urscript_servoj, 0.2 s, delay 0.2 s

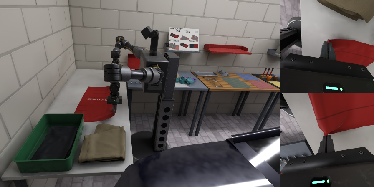R joints 111 51 -125 138 -68 -4 -97, 364 -325 898, 0 0 -100, 100 1 0, 2. L joints 110 38 -124 140 -65 -6 97, 363 270 898, 0 2 -100, 100 0 0, 2. Torso joints 710. Base. Camera 342 1350 1626, -14 -88 -46, -99 12 7
servoj([1.9387, 0.8847, -2.1746, 2.4162, -1.1885, -0.0750, -1.6998]) # right
rq_move(250) # right
servoj([1.9266, 0.6566, -2.1726, 2.4469, -1.1387, -0.0977, 1.6883]) # left
rq_move(251) # left
set_torso([0.710])
set_base([0.000, 0.000, 0.0000])

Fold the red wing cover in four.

servoj([1.9485, 0.8849, -2.1699, 2.4046, -1.1924, -0.0569, -1.7093]) # right
rq_move(255) # right
servoj([1.9408, 0.6605, -2.1655, 2.4280, -1.1420, -0.0695, 1.6695]) # left
rq_move(255) # left
set_base([0.000, 0.000, 0.0001])
